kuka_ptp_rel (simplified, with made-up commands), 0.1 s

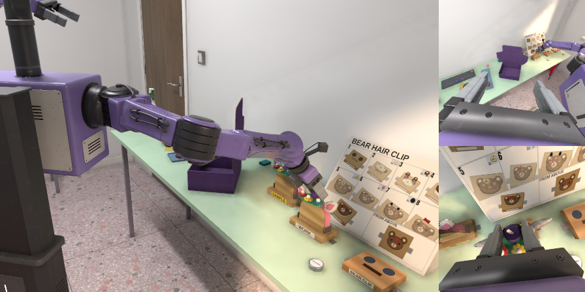R joints 94 127 70 95 50 47 27, 245 -791 137, 34 -51 -79, -84 -55 0, 39. L joints 135 58 88 97 129 79 -61, 438 111 638, 17 -87 -47, -98 -12 -15, 94. Torso joints 755. Base. Camera -794 -682 647, 92 18 -34, 19 -98 0

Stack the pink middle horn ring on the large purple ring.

R: PTP_REL {A1 -0.74, A2 1.26, A3 1.34, A4 1.79, A5 -0.28, A6 1.02, A7 -0.19}
L: PTP_REL {A1 0.01, A2 0.05, A3 0.00, A4 0.04, A5 0.00, A6 0.01, A7 -0.01}
